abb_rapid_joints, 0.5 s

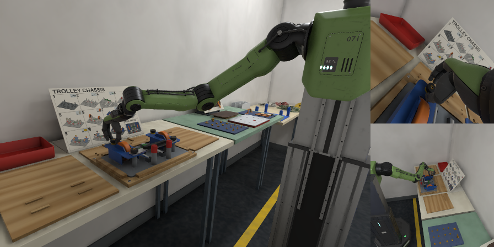R joints 20 46 68 -80 65, 464 -634 93, -8 -14 -99, 17 -98 12, 33, tips 15 23 124, 24 71 125, 6 71 125, -10 40 66. Torso joints 797. Base. Camera 827 104 383, -70 -66 -26, -70 72 6
MoveAbsJ [19.7,45.6,68.2,-80.0,65.3], vmax, fine, tool0;
g_MoveTo 33.3;
Set_thumb [14.9,22.5,124.0];
Set_index [24.0,70.8,125.2];
Set_middle [6.5,70.9,125.3];
Set_ring [-9.7,40.1,65.8];
Set_torso [797.0];
Set_base [0.0,0.0,0.0];

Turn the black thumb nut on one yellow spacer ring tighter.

MoveAbsJ [19.8,45.6,68.2,-80.0,65.4], vmax, fine, tool0;
g_MoveTo 23.9;
Set_thumb [14.9,26.5,123.9];
Set_index [24.0,64.9,125.2];
Set_middle [6.5,64.9,125.4];
Set_ring [-9.8,40.4,65.8];
